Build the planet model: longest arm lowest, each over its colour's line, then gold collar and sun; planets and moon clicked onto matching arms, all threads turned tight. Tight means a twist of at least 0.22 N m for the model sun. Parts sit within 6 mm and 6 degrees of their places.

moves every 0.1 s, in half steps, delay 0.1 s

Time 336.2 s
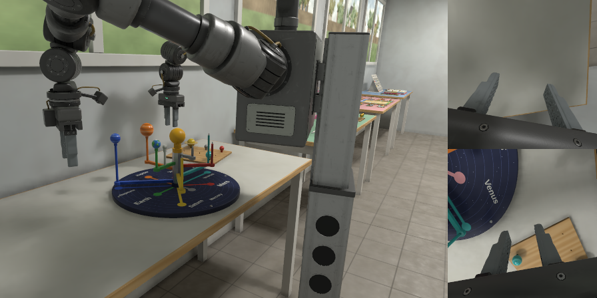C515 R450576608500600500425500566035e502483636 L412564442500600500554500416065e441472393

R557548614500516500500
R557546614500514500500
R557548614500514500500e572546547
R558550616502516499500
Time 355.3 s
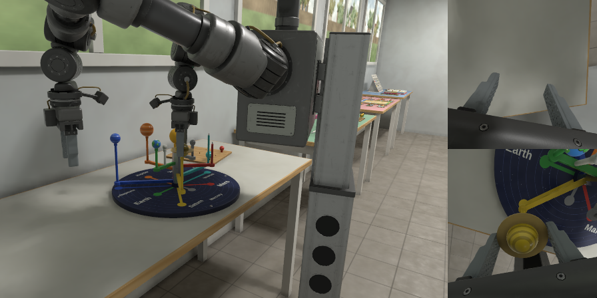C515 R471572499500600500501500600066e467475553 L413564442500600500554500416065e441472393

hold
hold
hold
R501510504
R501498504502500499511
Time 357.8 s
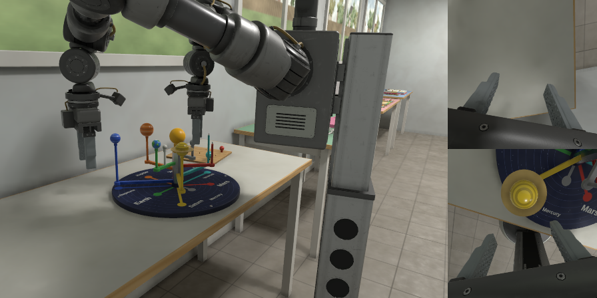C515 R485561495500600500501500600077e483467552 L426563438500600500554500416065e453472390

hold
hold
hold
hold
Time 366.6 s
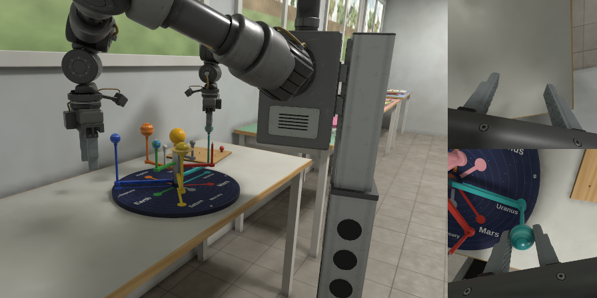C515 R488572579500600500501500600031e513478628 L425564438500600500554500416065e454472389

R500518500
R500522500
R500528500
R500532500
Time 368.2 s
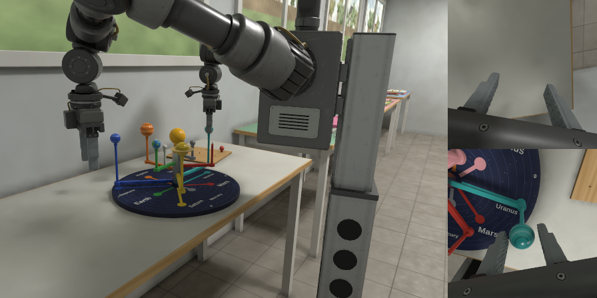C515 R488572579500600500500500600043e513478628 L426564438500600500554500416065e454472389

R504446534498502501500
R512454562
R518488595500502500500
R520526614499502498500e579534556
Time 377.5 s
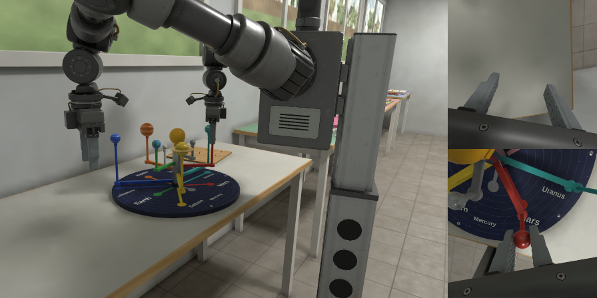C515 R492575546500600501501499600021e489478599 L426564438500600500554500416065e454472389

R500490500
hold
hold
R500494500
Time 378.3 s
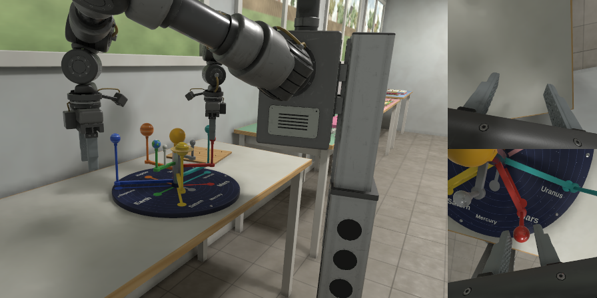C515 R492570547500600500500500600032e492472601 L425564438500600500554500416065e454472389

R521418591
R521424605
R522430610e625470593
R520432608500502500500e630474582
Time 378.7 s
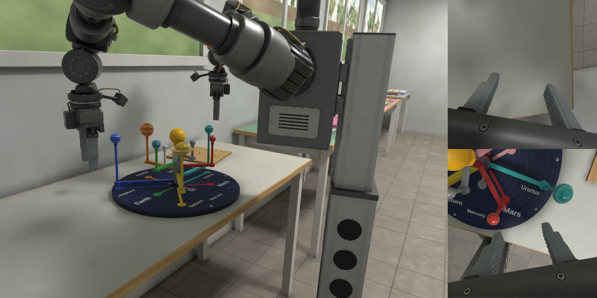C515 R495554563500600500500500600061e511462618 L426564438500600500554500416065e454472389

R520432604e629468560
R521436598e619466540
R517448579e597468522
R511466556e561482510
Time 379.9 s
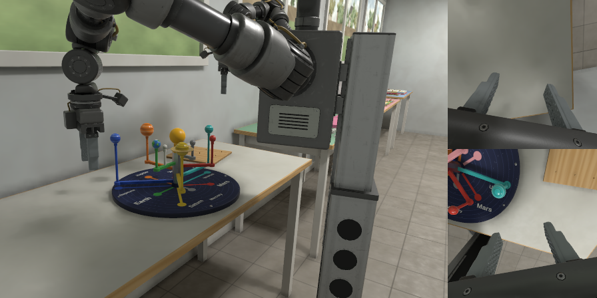C515 R501536591500600500501500600060e545454633 L426564438500600500554500416065e454472389

hold
hold
hold
hold
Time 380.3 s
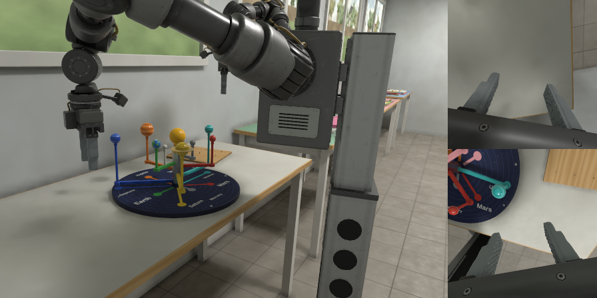C515 R500536591500600500501500600060e545454633 L425564438500600500554500416065e454472389

hold
hold
hold
hold
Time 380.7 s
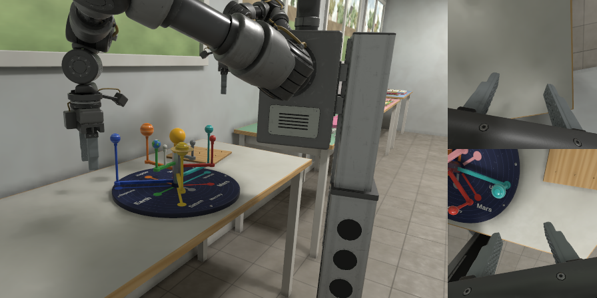C515 R501536591500600500501500600060e545454633 L426564438500600500554500416065e454472389

done
